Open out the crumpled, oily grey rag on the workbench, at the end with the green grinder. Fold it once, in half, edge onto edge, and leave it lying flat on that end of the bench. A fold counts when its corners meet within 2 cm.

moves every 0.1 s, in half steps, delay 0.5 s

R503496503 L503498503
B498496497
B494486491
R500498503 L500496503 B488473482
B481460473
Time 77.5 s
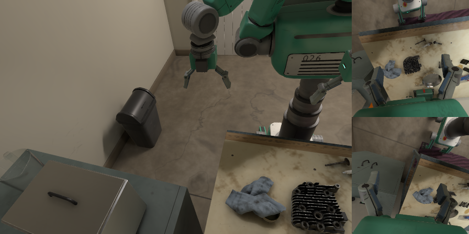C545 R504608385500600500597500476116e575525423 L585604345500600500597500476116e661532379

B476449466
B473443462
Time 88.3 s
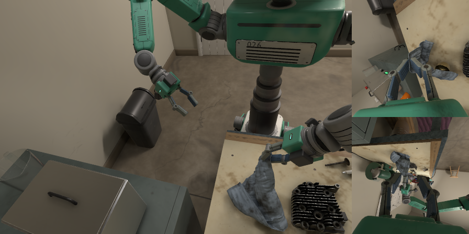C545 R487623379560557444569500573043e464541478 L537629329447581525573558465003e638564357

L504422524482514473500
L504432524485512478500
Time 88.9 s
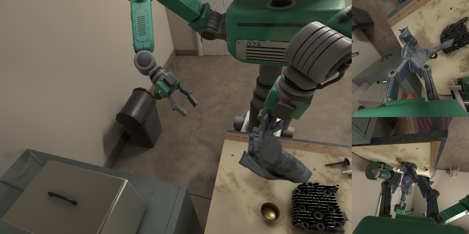C545 R487623379560557444569500573043e464541478 L536604334481597512582523448003e618550374

L504490504
hold
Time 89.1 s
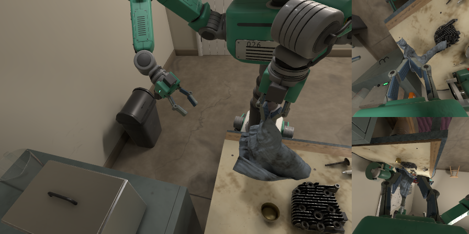C545 R487623379560557444569500573043e464541478 L536595337492599505581510442003e614548378

hold
hold
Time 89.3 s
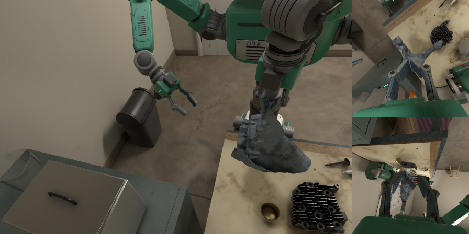C545 R487623379560557444569500573043e464541478 L536590338497600502579504439003e611547382

hold
hold
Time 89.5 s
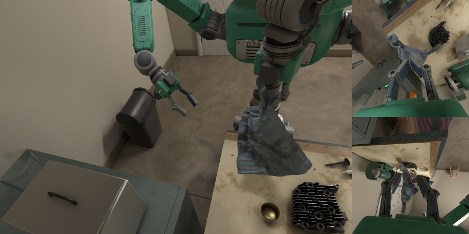C545 R487623379560557444569500573043e464541478 L536588339499600500578500438003e609547383

L507498502
hold
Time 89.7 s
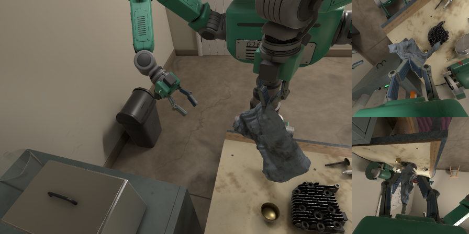C545 R487623379560557444569500573043e464541478 L536587339500600500578500438003e609547383

hold
L504498502
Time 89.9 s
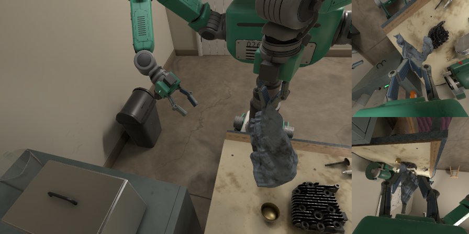C545 R487623379560557444569500573043e464541478 L536588339500600500578500438003e609547383

hold
hold
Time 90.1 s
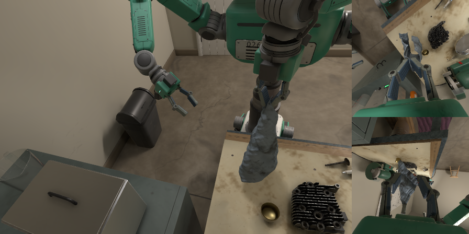C545 R487623379560557444569500573043e464541478 L536588339500600500578500438003e609547383

hold
hold
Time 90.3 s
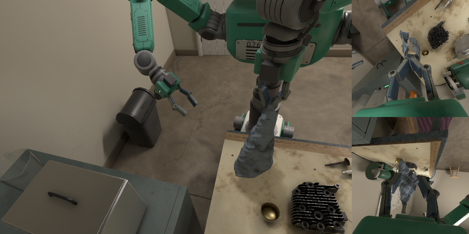C545 R487623379560557444569500573043e464541478 L537588339500600500578500438003e610546383

hold
hold
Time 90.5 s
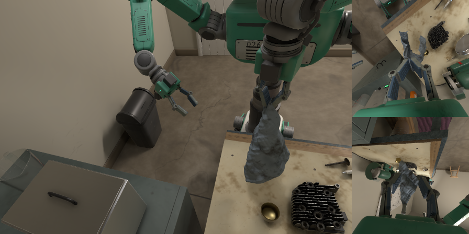C545 R487623379560557444569500573043e464541478 L537588339499600500578500438003e610546383

hold
hold
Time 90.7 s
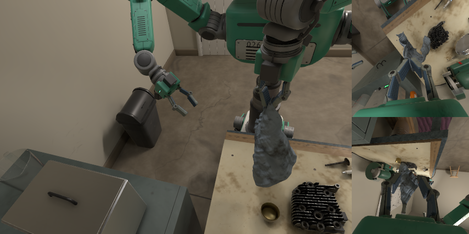C545 R487623379560557444569500573043e464541478 L537588339500600500578500438003e610546383

hold
hold
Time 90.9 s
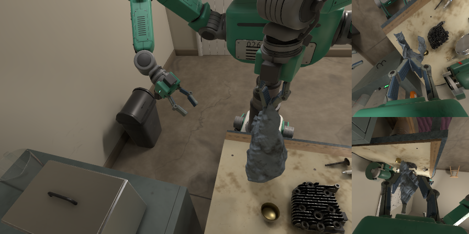C545 R487623379560557444569500573043e464541478 L537588339500600500578500438003e610546383

hold
hold
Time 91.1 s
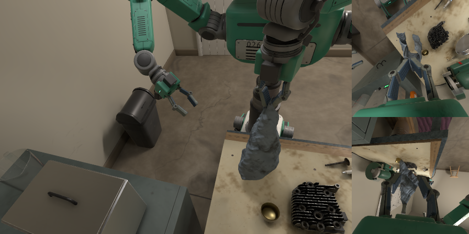C545 R487623379560557444569500573043e464541478 L537588339500600500578500438003e610546383

hold
hold
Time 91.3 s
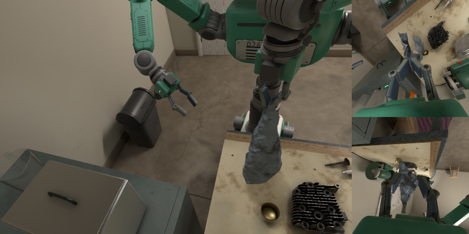C545 R487623379560557444569500573043e464541478 L537588339500600500578500438003e610546383

hold
hold
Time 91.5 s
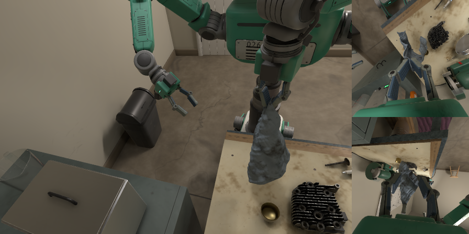C545 R487623379560557444569500573043e464541478 L537588339500600500578500438003e610546383

hold
hold
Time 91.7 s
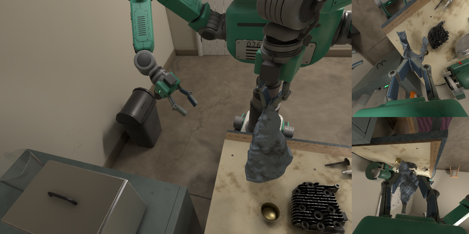C545 R487623379560557444569500573043e464541478 L537588339500600500578500438003e610546383

hold
hold
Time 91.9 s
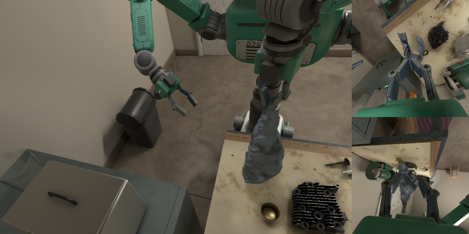C545 R487623379560557444569500573043e464541478 L537588339500600500578500438003e610546383

hold
hold
